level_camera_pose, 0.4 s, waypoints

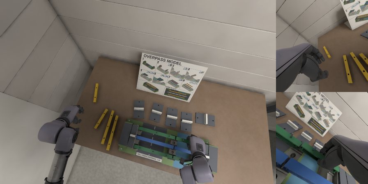R 306 823 -3, 5 99 9, 26 -10 96, 7, tips 15 35 124, 21 57 126, 5 57 126, -12 42 56, -28 39 52. L -331 727 134, 0 100 -1, 0 -1 -100, 32, tips 15 -23 124, 23 -70 125, 5 -70 125, -11 -40 66, -27 -37 59. Base. Head 0 69. Camera 935, 0 93 36, 100 0 0
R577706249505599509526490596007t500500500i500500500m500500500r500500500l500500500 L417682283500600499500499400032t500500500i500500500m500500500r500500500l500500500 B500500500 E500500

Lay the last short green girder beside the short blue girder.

R577709249505599509526490596000t504519494i499488495m500487493r500501500l500501499 Lt500501500l500499500 E499500
